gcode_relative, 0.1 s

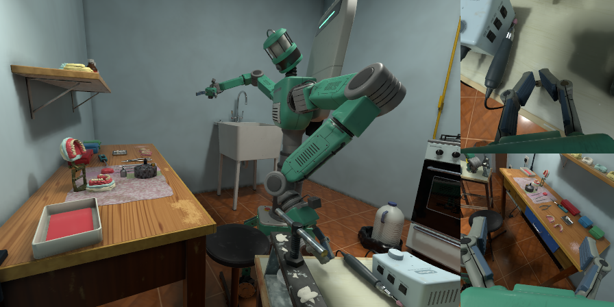R 548 -298 475, 17 94 -31, 98 -15 9, 116. L 56 738 40, -48 59 -64, 78 63 0, 9. Base. Camera 275 1230 391, 6 -98 -20, -100 -7 4

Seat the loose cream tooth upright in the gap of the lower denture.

T2 G91 G1 X0.2 Y0.1 Z4.2 A0.0 B0.0 C0.0 S6.7
